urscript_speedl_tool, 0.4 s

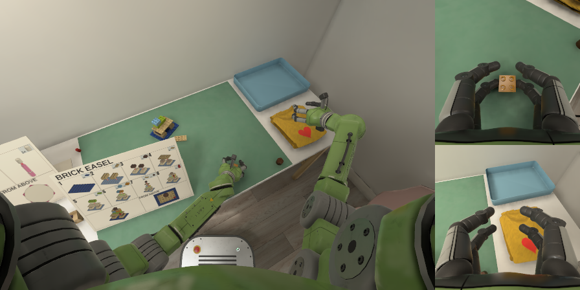R 358 648 547, -21 57 79, 97 0 26, 42, tips 19 -29 147, 18 29 146, -18 29 147, -18 -29 147. L 80 839 381, 27 67 69, 93 0 -36, 25, tips 18 21 146, 18 -20 146, -18 -23 147, -18 23 147. Base. Head 0 60. Camera 870, 0 87 50, 100 0 0

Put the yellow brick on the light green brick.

speedl(in_tool([0.000, 0.000, 0.000, 0.00, 0.00, 0.00]), a=5) # right
rq_move(169) # right
set_thumb([0.000, 0.000, 0.000]) # right
set_index([0.000, 0.000, 0.000]) # right
set_middle([0.000, 0.000, 0.000]) # right
set_ring([0.000, 0.000, 0.000]) # right
speedl(in_tool([0.044, -0.001, -0.040, 0.00, 0.00, 0.00]), a=5) # left
rq_move(202) # left
set_thumb([0.000, 0.000, 0.000]) # left
set_index([0.000, 0.000, 0.000]) # left
set_middle([0.000, 0.003, 0.001]) # left
set_ring([0.000, -0.003, 0.001]) # left
set_base([0.000, 0.000, 0.000])
set_head([0.00, 0.00])
